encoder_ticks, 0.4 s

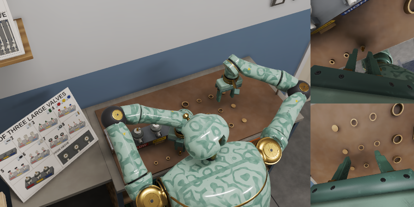R joints 133 62 -100 113 -115 121 11, 479 -302 147, 0 0 -100, 3 100 0, 62. L joints 135 8 -105 122 133 -80 88, 355 -9 68, 0 0 -100, -64 -77 0, 25. Torso joints 177. Base. Camera -317 419 1348, 58 -26 -78, -40 -91 1
3563,2757,916,3332,741,3427,2174,62,3584,2144,856,3432,3560,1140,3051,25,177,0,0,2048

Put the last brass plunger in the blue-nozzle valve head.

3562,2757,915,3332,741,3427,2174,62,3572,2136,844,3439,3533,1155,3063,25,177,0,0,2048
